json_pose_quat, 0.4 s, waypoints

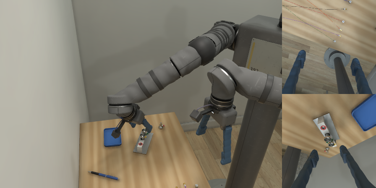R 517 -315 922, -56 -13 -82, 26 -97 -2, 60. L 538 22 1050, 0 0 -100, -42 -91 0, 124. Camera 1133 281 1648, -60 -58 -55, -69 72 -1
{"right": {"position": [0.517, -0.315, 0.922], "rotation": [0.028, 0.946, 0.126, -0.299], "gripper": 0.060}, "left": {"position": [0.538, 0.022, 1.050], "rotation": [0.000, 0.977, -0.215, 0.000], "gripper": 0.124}}

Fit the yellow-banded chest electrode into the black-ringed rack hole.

{"right": {"position": [0.537, -0.310, 0.961], "rotation": [0.027, 0.945, 0.126, -0.301]}}
